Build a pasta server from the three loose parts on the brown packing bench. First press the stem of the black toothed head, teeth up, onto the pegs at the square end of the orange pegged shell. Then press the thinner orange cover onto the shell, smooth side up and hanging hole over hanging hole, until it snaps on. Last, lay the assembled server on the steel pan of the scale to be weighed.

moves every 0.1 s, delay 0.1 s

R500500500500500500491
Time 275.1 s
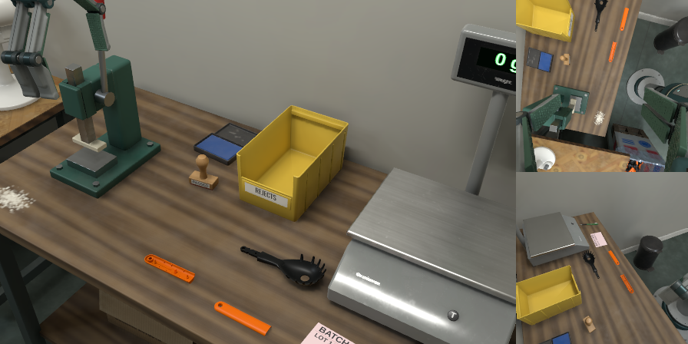C538 R421615470510599498466501406164e337481344

R503502499501500500500
R508505498502500499467
R517510495504501498500
R527516492507502497460
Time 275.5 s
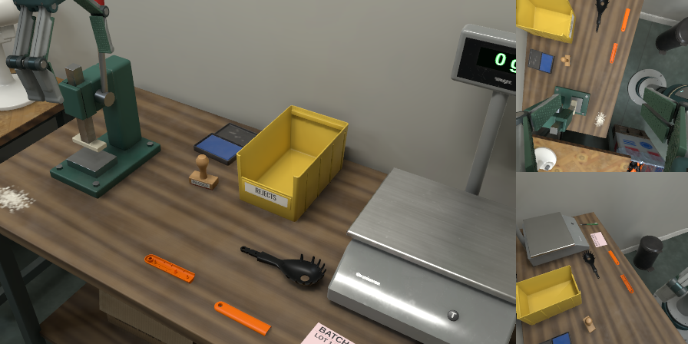C538 R424618469512599501465505406147e337481343

R536521490510502496460
R540524489511502495460
R542525487511503494460
R542525487511503493466
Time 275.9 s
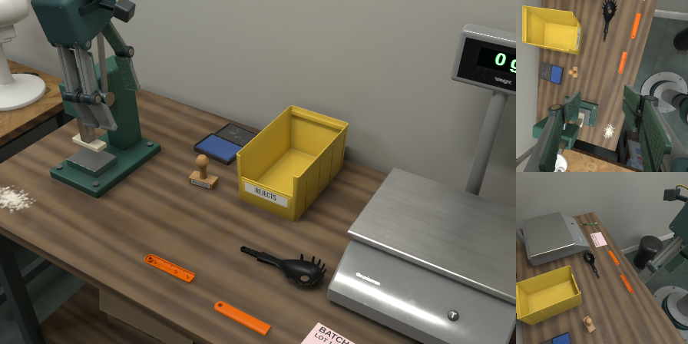C538 R443629463518597518463523410063e339481343

R542525488509503494500
R542526488505503495500
R542527488502503497500
R541527487500503498500
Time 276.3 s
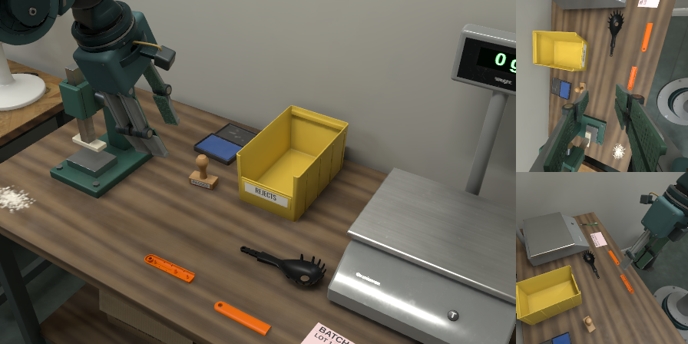C538 R459640458523594524461532414060e347482349

R541528487499504498500
R540528488498504498500
R541528488497504498500
R540529488497504499500
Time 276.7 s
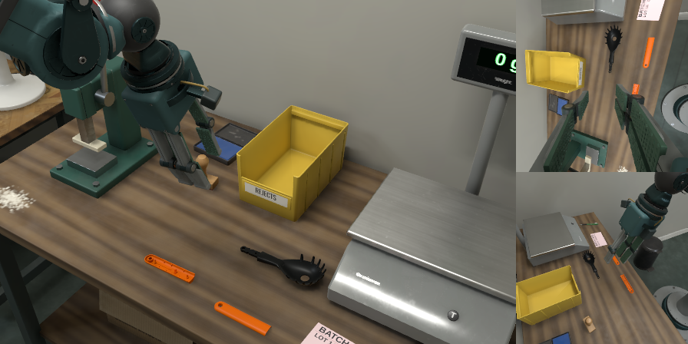C538 R477652452525594523457532415060e362486358

R539530488496503502500
R539530488494503505500
R538531488492503507500
R537532488491503508500
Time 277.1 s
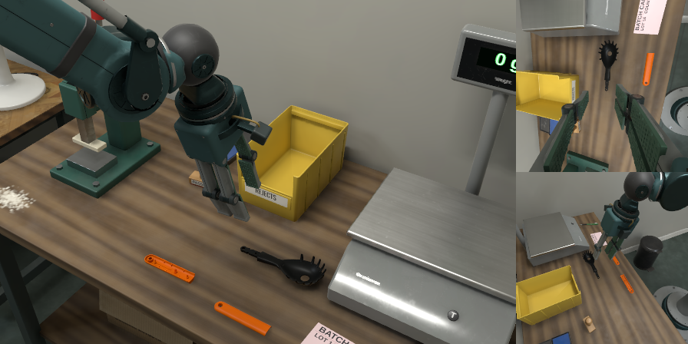C538 R494666447519597515452523415060e381494368

R534533490491503507500
R530533491490503505500
R523531493490503503500
R516527495490502500500
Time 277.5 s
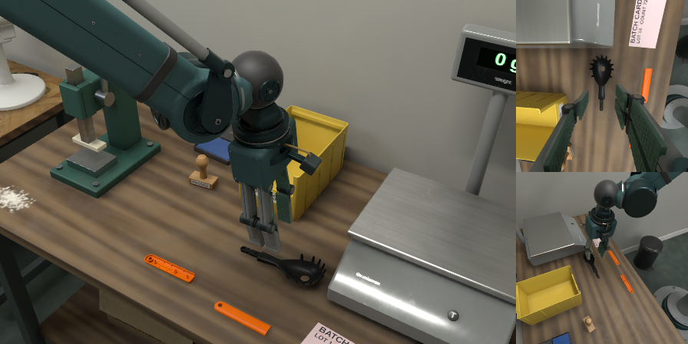C538 R508682442510599501446506416060e400505377

R510519497491501499500
R505512499493500499500
R502506499496500499500
hold
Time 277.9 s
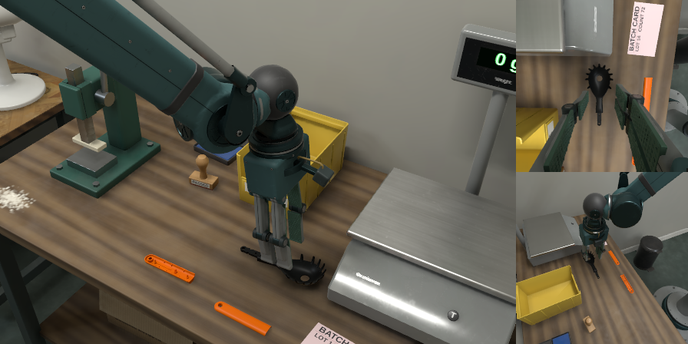C538 R511687441511599492446500416060e405510383

R501500500
hold
R500500500
hold
hold
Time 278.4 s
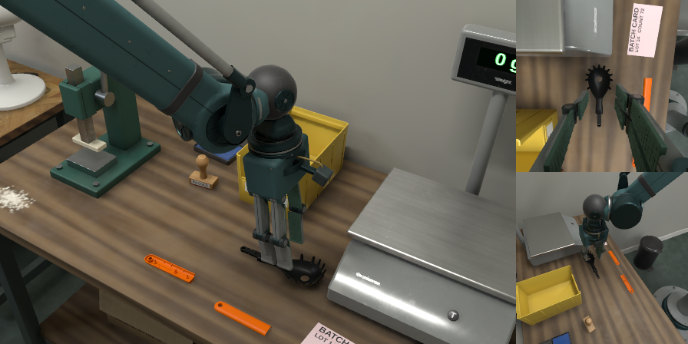C538 R511687441512599492446500416060e405510383

hold
R498500502501500502500
R495501504503500504500
R491502508505500507500
R487502511506499510500
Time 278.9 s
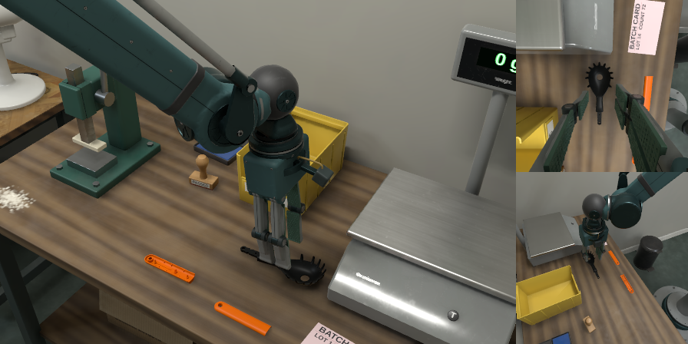C538 R508687443506600496446500416060e406510382

R486504512507499511500
R488507510507499511480
R491512507505499508500
R494516504503500505500
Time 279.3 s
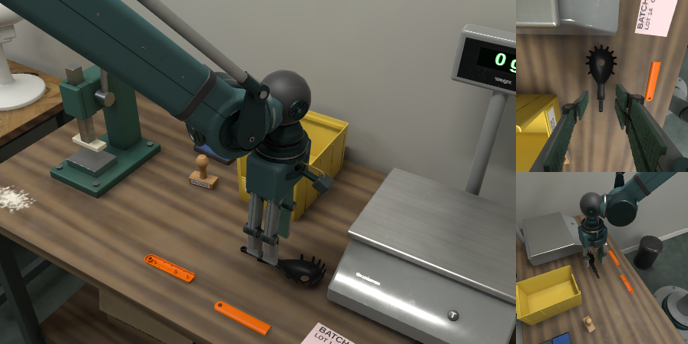C538 R503690447492600505447500415057e410513383

R497519502
R500520501
R500515501
R500509500
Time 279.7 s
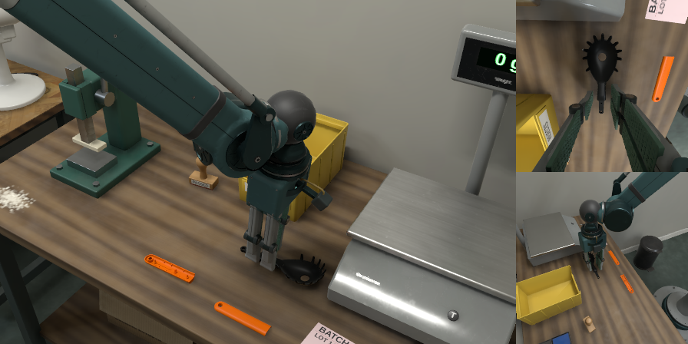C538 R503698448491599506447500415040e415517385

R499504500
hold
R500500500500500500460
hold
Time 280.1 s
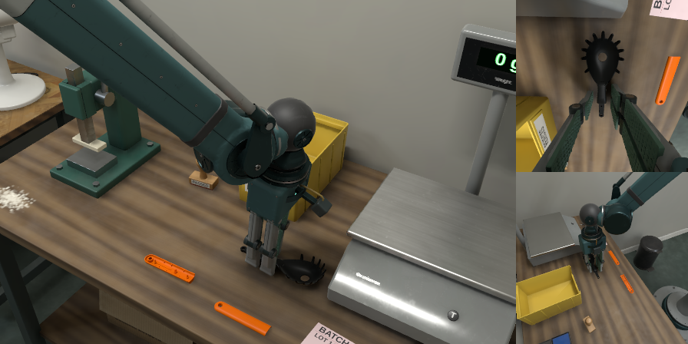C538 R503699448491599506447500415040e415518385

hold
hold
hold
hold
hold
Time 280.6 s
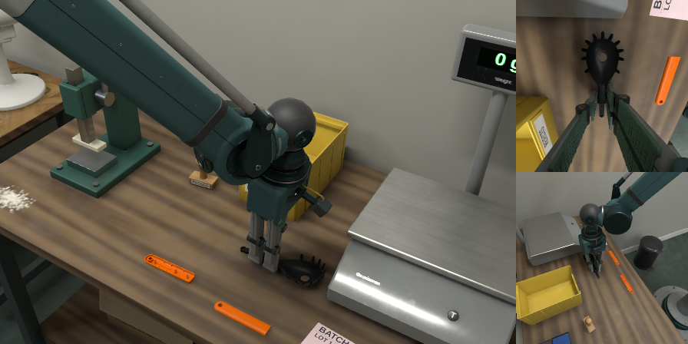C538 R503699448491599506447500415021e415518385

hold
R498494499
R495488497
R485482492
R475481487502500499500
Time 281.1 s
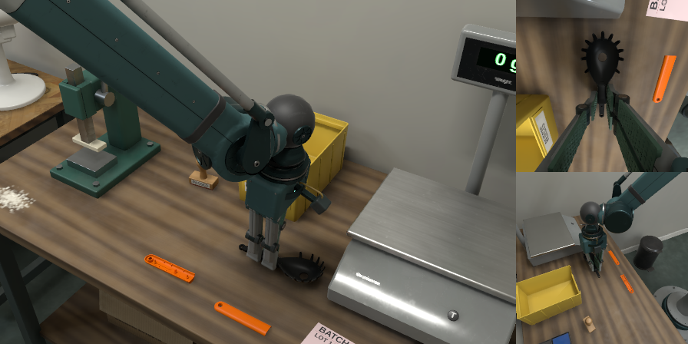C538 R501696447491599506447500415021e411514383

R464485482503500497500
R458493479
R457498479500500501500
R460502480498500504500
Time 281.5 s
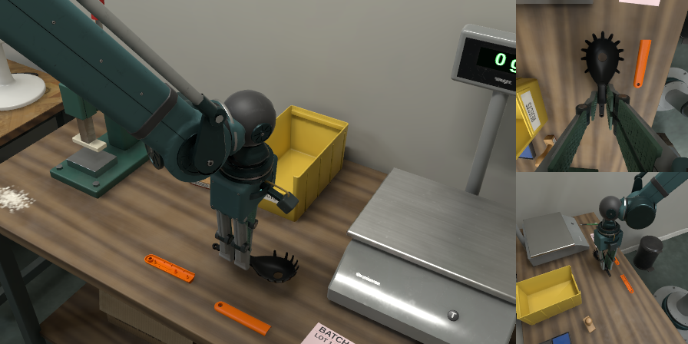C538 R482691438495599510447506415021e398503376

R467505484497500505500
R476507488497500505500
R485508493
R492507496
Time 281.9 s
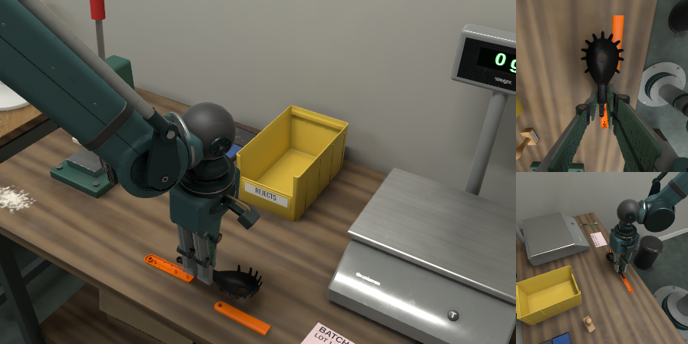C538 R470693433490599508447501415021e396502375

hold
hold
hold
hold
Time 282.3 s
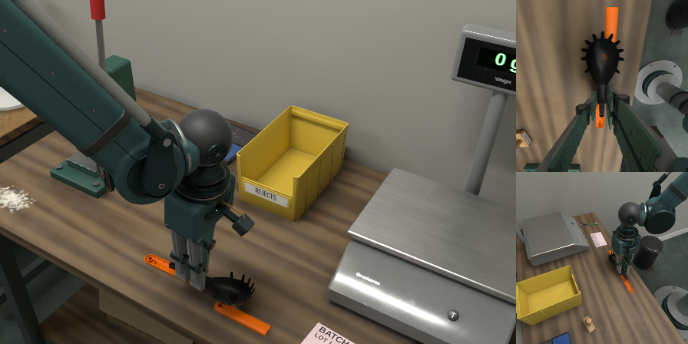C538 R470694432489599507447500415021e397502375

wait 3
R501501500
R502503500500501500500
R502504500
R502504501500501499500
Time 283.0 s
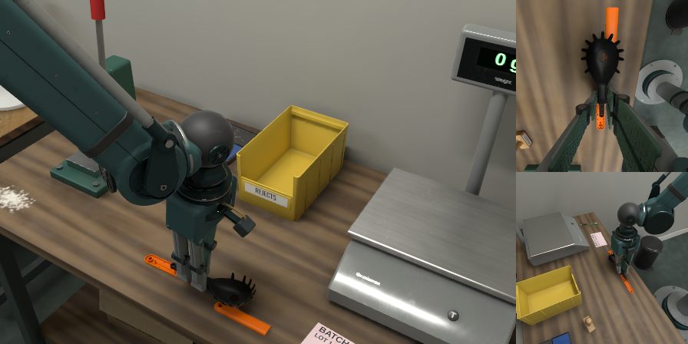C538 R470695432489599507446500416021e398503376

R501504501
R500505500
R500505500
R500504500
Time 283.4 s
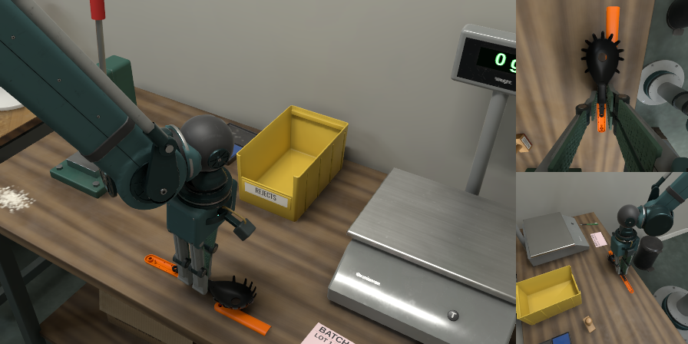C538 R471698433490599507445501416020e399504377

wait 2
R500501500
hold
R502501504
R505500508
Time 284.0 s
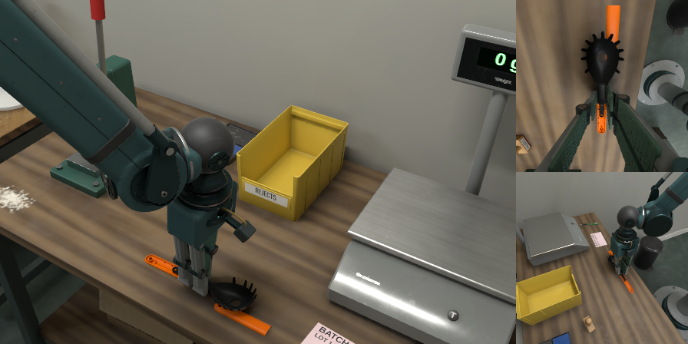C538 R471698433490599507445501416020e400505377

R509500516
R512501522501500501500
R514501524502500502500
R513500521503500503500
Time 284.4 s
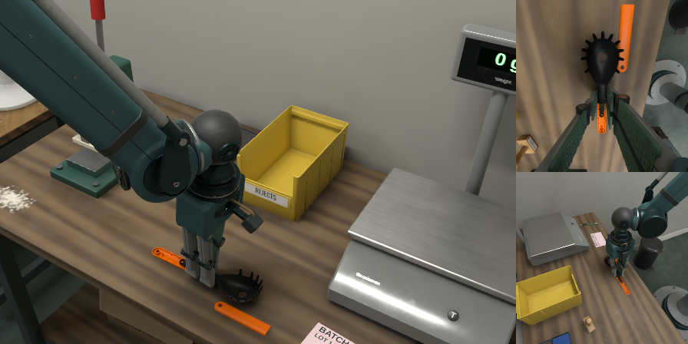C538 R476698441488599507446500416020e403508381

R509500516503501502500
R506500510502501501516
R503500504
R501501501501500500500
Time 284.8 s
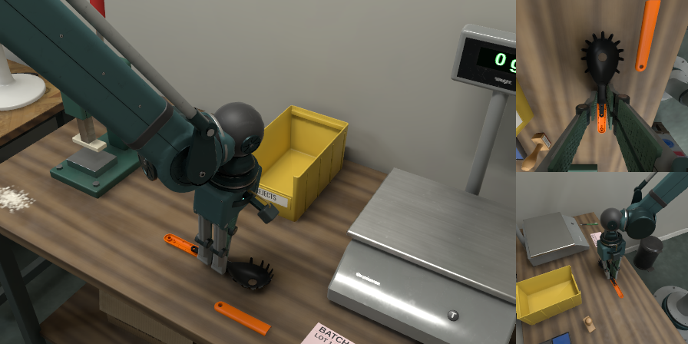C538 R479698446485598509445500416020e405510383

R500500500
hold
hold
hold
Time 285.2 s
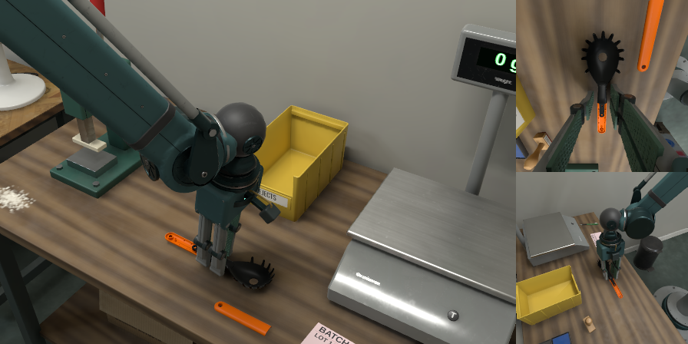C538 R479698446485598510445500416037e405510383

hold
R496499502
R491497504
R483494506499499499500
R477493507
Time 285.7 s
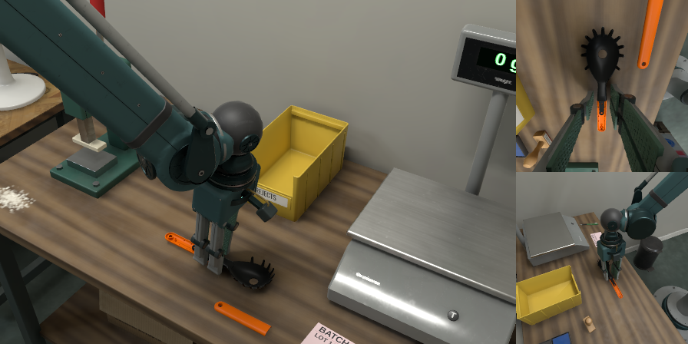C538 R475697448486599510446500416037e403509383

R475494504
R479496499
R484497498
R491499499
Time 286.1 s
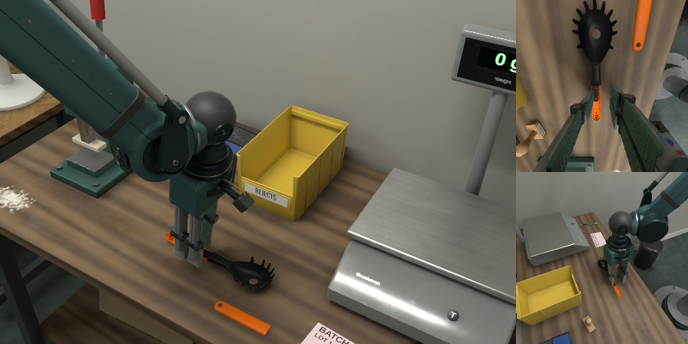C538 R466695449487599509446501416037e396505383

R497500499
hold
R500500500
hold
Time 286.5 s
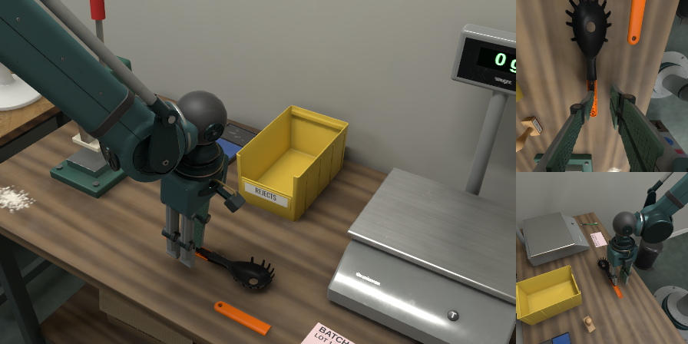C538 R465695448486599509446500416037e396505382

hold
R500502500
R500504500
R500504501
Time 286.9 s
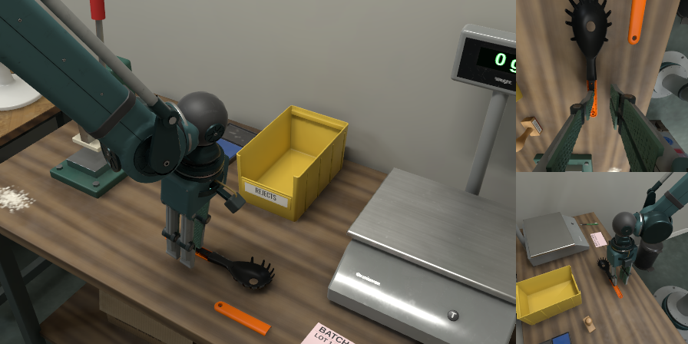C538 R465696449486599509446500416037e397505383

R500504501
R500505500
R500505500
R499505500
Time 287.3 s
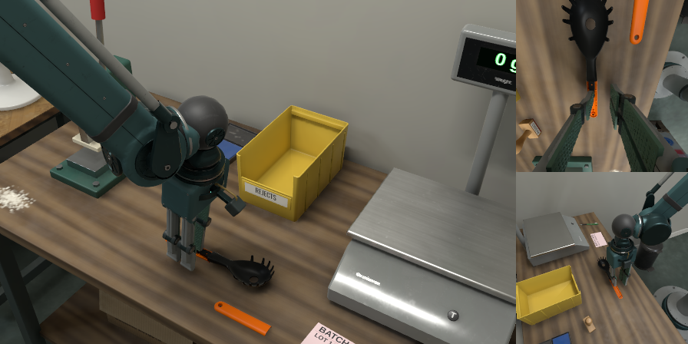C538 R465697449486599510446501416037e398506384

R499507500
R499509500
R500510500
R500510500
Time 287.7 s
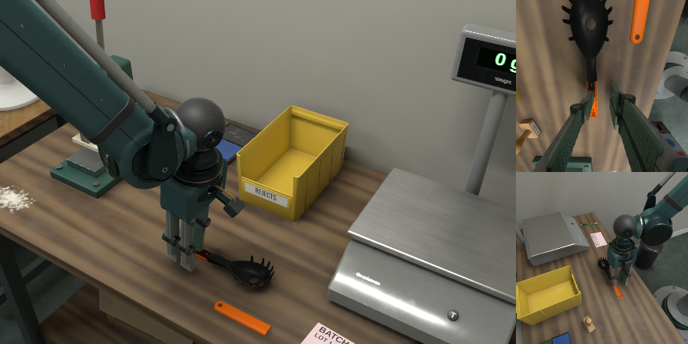C538 R465698449488599510446502416037e398506384

hold
hold
R500506499
R500502499
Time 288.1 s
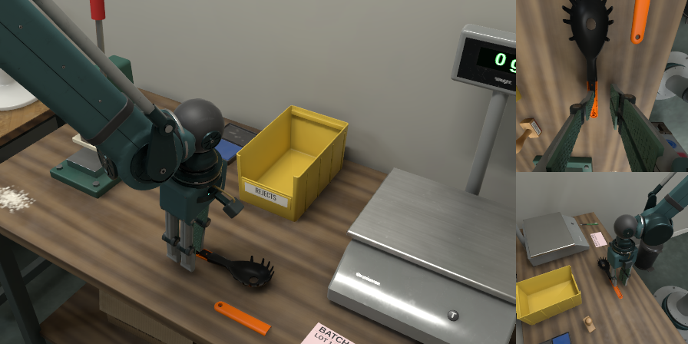C538 R465697449488599511446503416037e398506383

R500499500
R501496500
R502491498
R505487493
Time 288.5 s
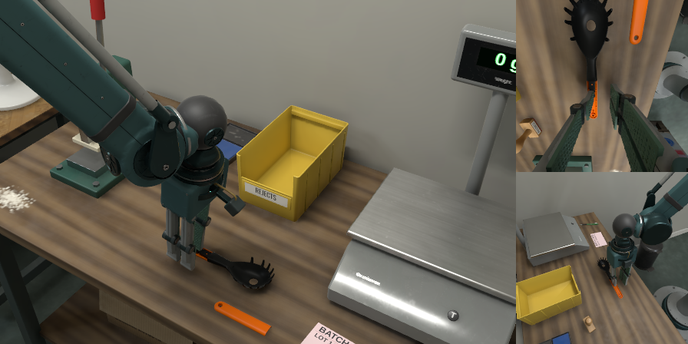C538 R465695448486599509446501416037e397505383

R513484483500500496500
R522484472501500491500
R528488462502500489500
R532494458501500489500
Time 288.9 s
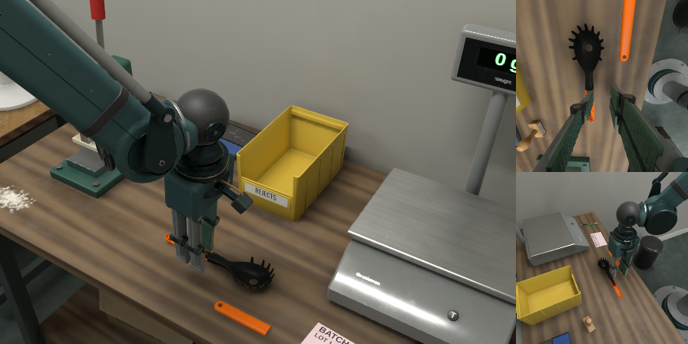C538 R474689437496599511446507416037e393500374

R532499458497500493500
R530503460493500497500
R526505466492500500500
R519504473493500500500
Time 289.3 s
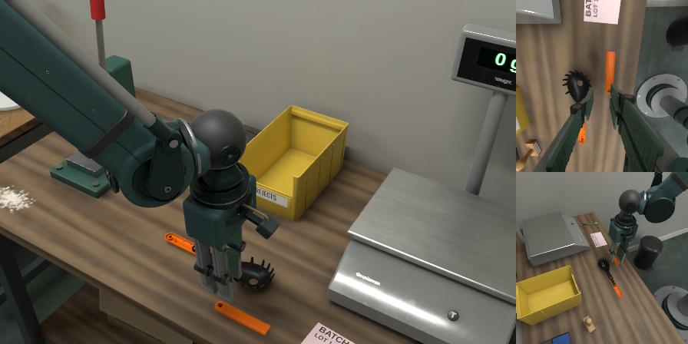C538 R487690418500600504447504415037e397500368

R514503482495500500500
R508501490496500500500
R504501495
hold
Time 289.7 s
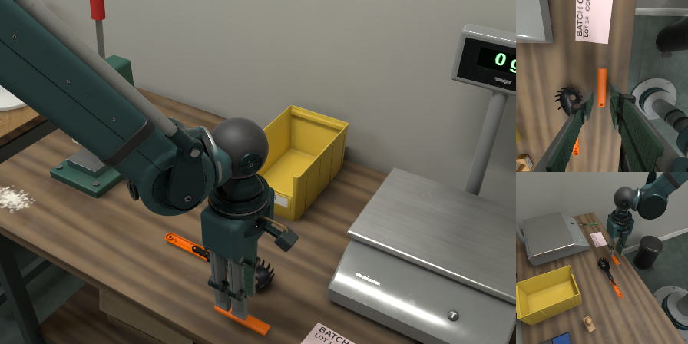C538 R490690414499600501447500415037e399502368

hold
hold
hold
R500506500
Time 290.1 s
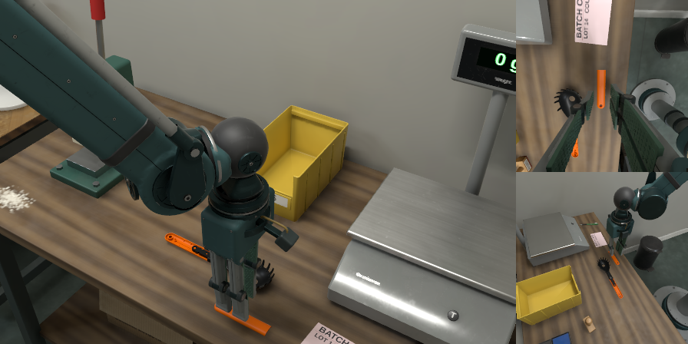C538 R490691414500600500447500415037e399502368

R501512500
R501517501500499500500
R500519500
R500517500
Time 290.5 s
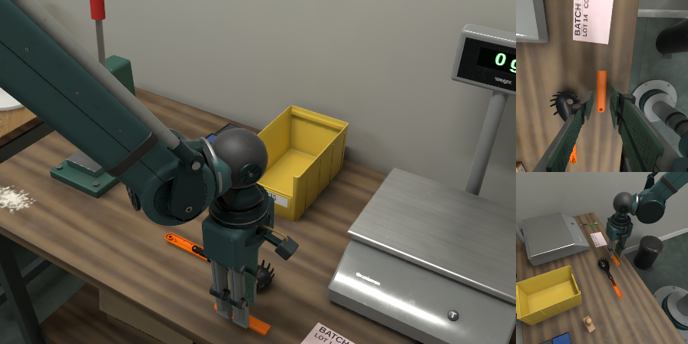C538 R490697414500600500448500415037e404505371

R500513500
R501509500
R500505500
R500503500
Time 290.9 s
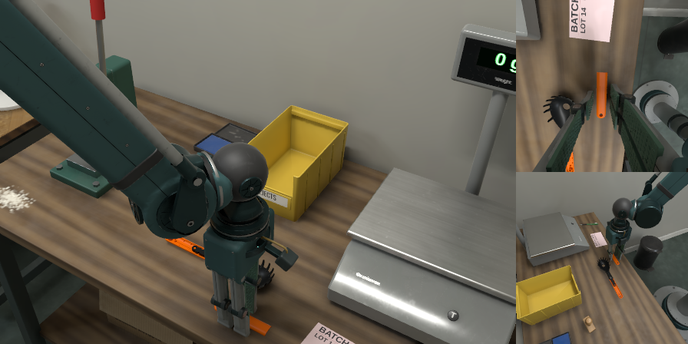C538 R490701414500600500448500415037e407507372

R500503500500500500490
R500503500500500500490
R500503500500500500490
hold
R500503500500500500472
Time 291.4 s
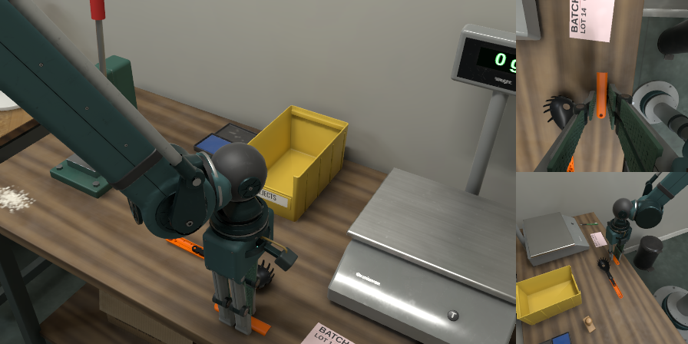C538 R490701414500600500448500415027e407507372

hold
hold
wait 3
R499498501
R498492504
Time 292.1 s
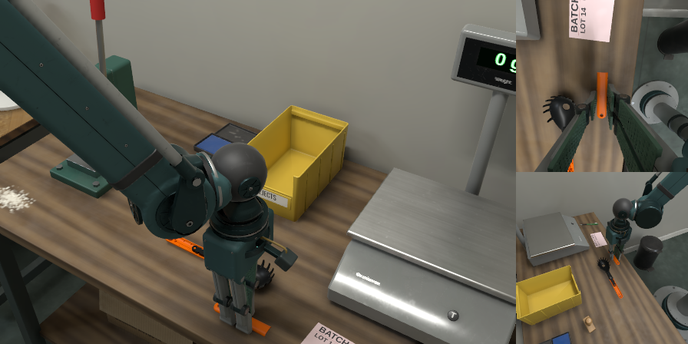C538 R490701414500600500448500415022e406507372

R495482510
R491475518501500499500
R485478528502500497500
R480486536503501496500
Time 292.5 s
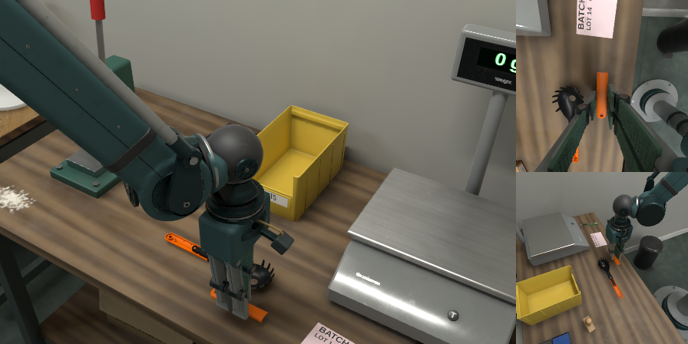C538 R488693420501600500448501415022e398502372

R478493541
R478497541
R480501539501500502500
R481503535500501503500
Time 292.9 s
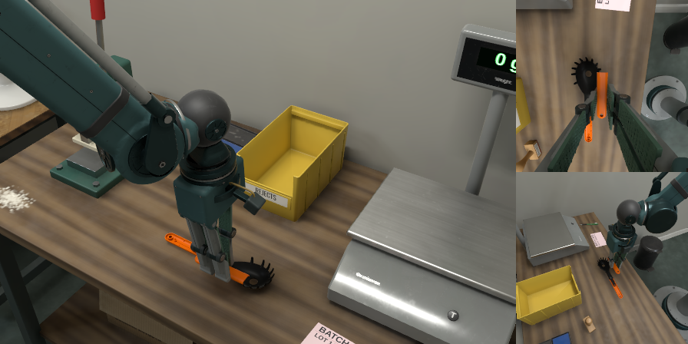C538 R478690438505600501447504415022e392501379

R485503528500501503500
R488502522500500503500
R493502515
R496501509500500502500
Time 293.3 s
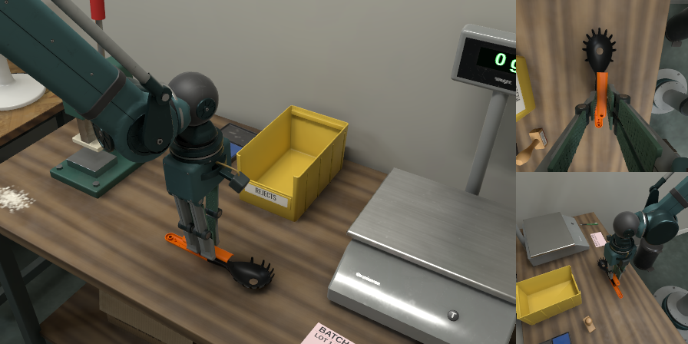C538 R472691450501600500446501416022e392503384

R498500503
hold
R500500500
hold
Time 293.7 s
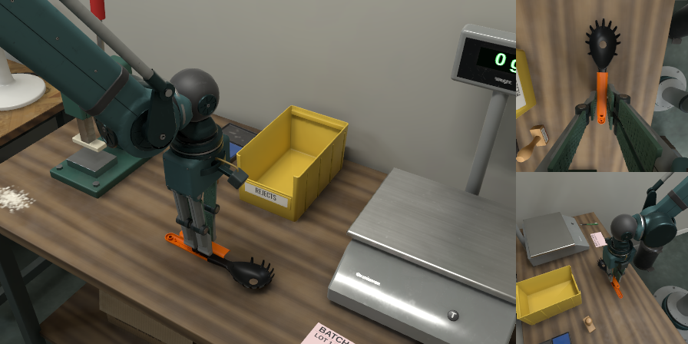C538 R472691451500600500446500416022e392504385

hold
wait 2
R494503503
R488505507
R483507510
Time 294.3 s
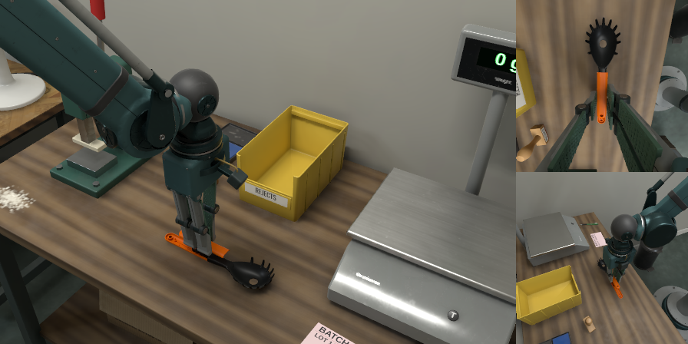C538 R469692453500600500446500416022e392504386

R482508511
R486508509
R493507505
R498507501
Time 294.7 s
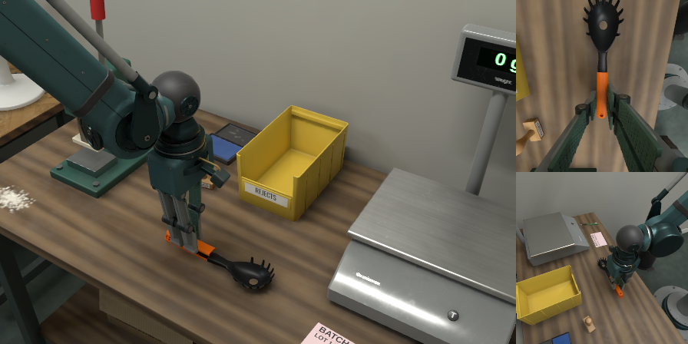C538 R463695456501600500446500416022e391505389

R499506500
R500504500499500499500
R499502501499500497500
R499502501499500497500
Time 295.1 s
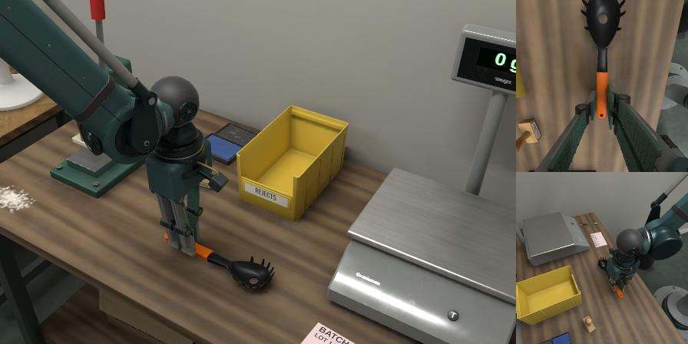C538 R463698456501600499446500416022e391506391

R499503500499500498500
R500504500499500499500
R500505500
R501506500
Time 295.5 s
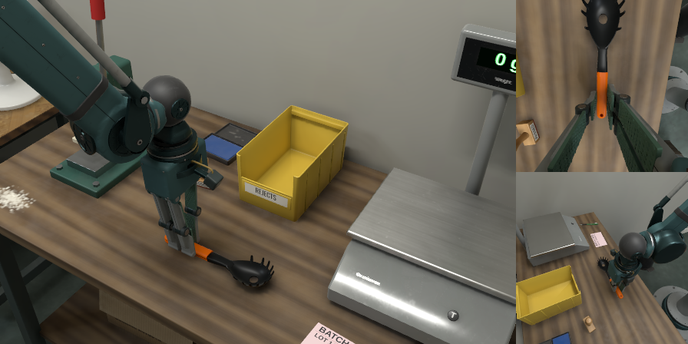C538 R463698457504600498446500416022e391506391

R501508500
R501510500
R501510500
R501510500
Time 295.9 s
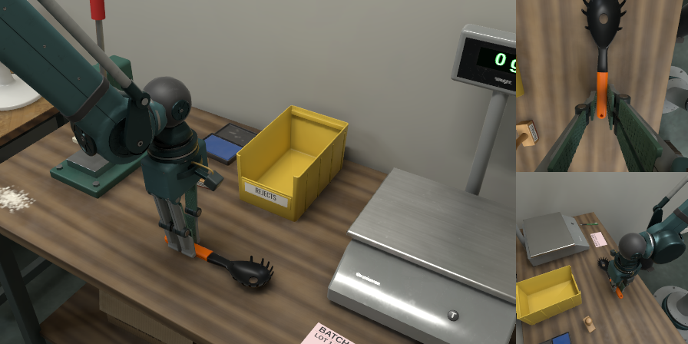C538 R463699457504600498446500416022e391506392

hold
hold
R501506500
R500503500
R500501500
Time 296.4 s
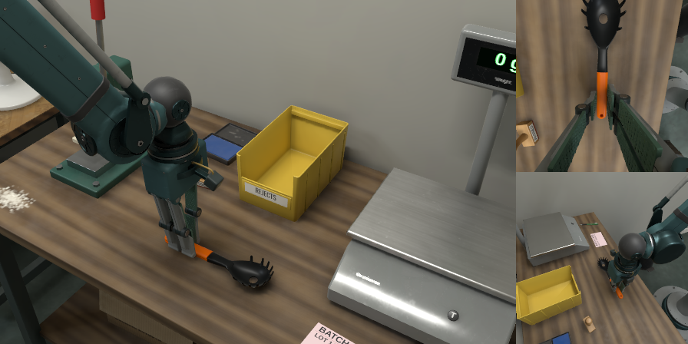C538 R463699457504600498446500416022e391506392

R500498500
R501495500
R501493500
R500492500
R500492500
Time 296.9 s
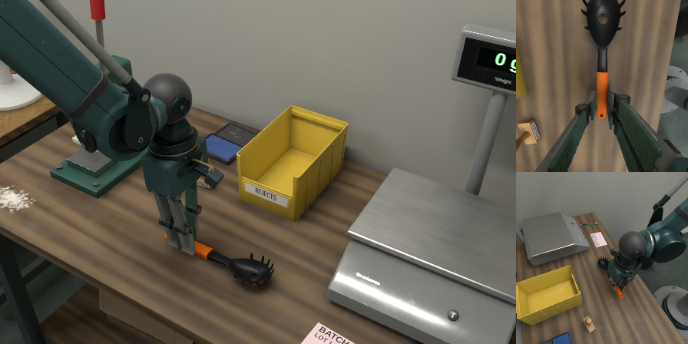C538 R463696457504600498446500416022e389505390

R500495500
R500497500
hold
hold
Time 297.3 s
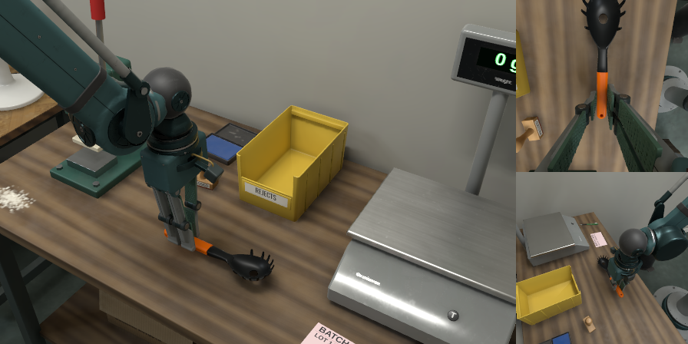C538 R463694457504600498446500416022e388504389

hold
hold
hold
R502494500
R506486500501500499500
